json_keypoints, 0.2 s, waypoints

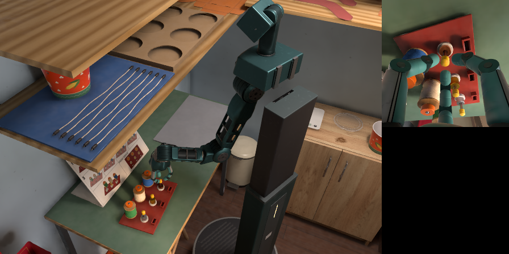R 277 323 966, 0 0 -100, -96 27 0, 24, tips 0 -20 152, 18 10 152, -17 10 152. Base. Camera -610 916 2223, 56 -50 -66, -66 -75 1
{"arm": {"points": [276.5, 322.6, 1086.3, 297.8, 317.3, 966.3, 255.9, 329.0, 966.3], "thumb": [0.0, -20.0, 152.4], "index": [17.6, 10.2, 152.4], "middle": [-17.2, 9.9, 152.5]}, "base": [0.0, 0.0, 0.000]}

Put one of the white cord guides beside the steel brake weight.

{"arm": {"points": [279.5, 291.2, 1111.5, 300.5, 284.9, 991.5, 258.9, 298.4, 991.5], "thumb": [0.0, -19.9, 152.5], "index": [17.6, 10.4, 152.4], "middle": [-17.6, 10.0, 152.6]}}
